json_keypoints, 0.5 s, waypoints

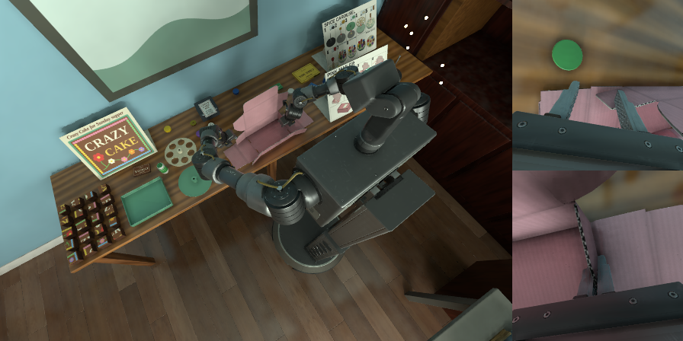R 571 -168 18, 36 0 -93, -1 -100 0, 3. L 645 163 51, 21 -41 -89, -13 -91 40, 56. Base. Camera -62 404 1219, 36 -19 -91, -58 -81 -6
{"right": {"points": [528.1, -167.2, 129.5, 571.6, -156.4, 17.6, 571.2, -179.2, 17.6]}, "left": {"points": [620.6, 213.2, 157.8, 640.6, 129.1, 66.4, 650.1, 197.9, 36.4]}, "base": [0.0, 0.0, 0.000]}

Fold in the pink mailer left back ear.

{"right": {"points": [529.8, -167.2, 122.0, 571.9, -155.4, 9.6, 571.6, -180.1, 9.6]}, "left": {"points": [549.9, 114.8, 157.8, 587.5, 67.9, 51.0, 591.7, 116.6, 42.6]}, "base": [0.1, 0.0, 0.000]}
